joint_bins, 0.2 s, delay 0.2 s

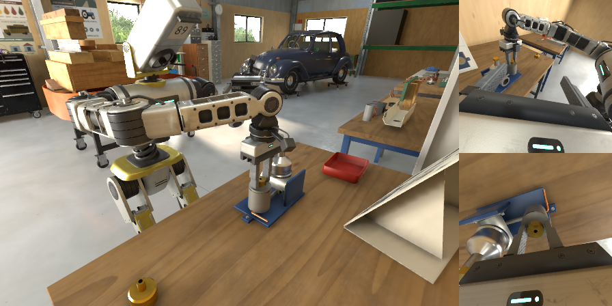R joints 96 5 -87 63 -86 96 63, 513 5 983, 0 0 -100, -7 -100 0, 37. L joints -11 50 56 143 -52 71 -22, 272 212 1146, 44 -88 -19, -90 -44 -4, 110. Torso joints 374. Base. Camera 808 -442 1317, -60 67 -43, 74 67 0

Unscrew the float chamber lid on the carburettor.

129 128 126 128 129 127 218 85 128 128 128 128 128 128 128 255 128 128 128 128
